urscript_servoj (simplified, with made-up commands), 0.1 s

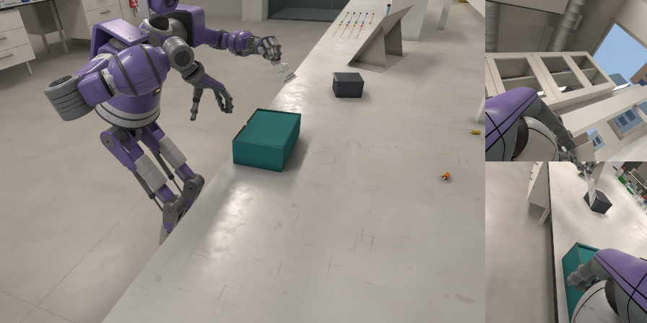R joints 93 81 -49 127 106 -73 -16, 387 -231 1039, -3 -6 -100, 47 88 -7, 96, tips 16 -12 123, 21 104 125, 4 106 126, -12 107 121. L joints 25 72 -3 130 -7 9 80, 470 154 1102, 59 -65 -47, -31 35 -88, 0, tips 15 -42 124, 22 -53 125, 4 -52 125, -12 -47 120. Torso joints 412. Base. Camera 832 -1074 1479, -31 77 -55, 93 36 -2
right: servoj([1.6219, 1.4080, -0.8623, 2.2180, 1.8428, -1.2775, -0.2825])
right: rq_move(0)
right: set_thumb([0.016, -0.012, 0.123])
right: set_index([0.021, 0.104, 0.125])
right: set_middle([0.004, 0.106, 0.126])
right: set_ring([-0.012, 0.107, 0.121])
left: servoj([0.4371, 1.2483, -0.0567, 2.2750, -0.1246, 0.1505, 1.4013])
left: rq_move(255)
left: set_thumb([0.015, -0.042, 0.124])
left: set_index([0.022, -0.053, 0.125])
left: set_middle([0.004, -0.052, 0.125])
left: set_ring([-0.012, -0.047, 0.120])
set_torso([0.412])
set_base([0.000, 0.000, 0.0000])

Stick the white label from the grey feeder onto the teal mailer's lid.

right: servoj([1.6231, 1.4055, -0.8621, 2.2194, 1.8409, -1.2789, -0.2784])
right: set_thumb([0.015, -0.012, 0.123])
right: set_index([0.021, 0.105, 0.125])
right: set_middle([0.003, 0.106, 0.125])
left: servoj([0.4308, 1.2479, -0.0502, 2.2737, -0.1239, 0.1538, 1.4010])
left: set_thumb([0.013, -0.053, 0.119])
left: set_index([0.021, -0.045, 0.122])
left: set_middle([0.005, -0.047, 0.123])
left: set_ring([-0.012, -0.047, 0.121])
set_base([0.002, -0.029, -0.0004])
